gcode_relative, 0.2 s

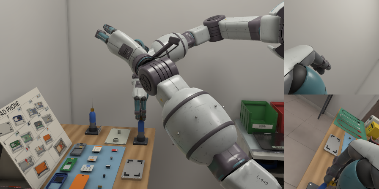R 634 -283 129, -2 -2 -100, 0 100 -2, 5, tips 21 45 152, 34 69 154, 9 71 154. L 633 106 516, 16 -99 0, -89 -14 -43, 119, tips 21 14 152, 30 -130 154, 6 -130 154. Base. Camera 423 1155 630, 14 -95 -27, -99 -15 2

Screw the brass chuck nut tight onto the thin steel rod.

T1 G91 G1 X-0.8 Y0.5 Z0.5 A0.1 B0.0 C-15.3 S0.0
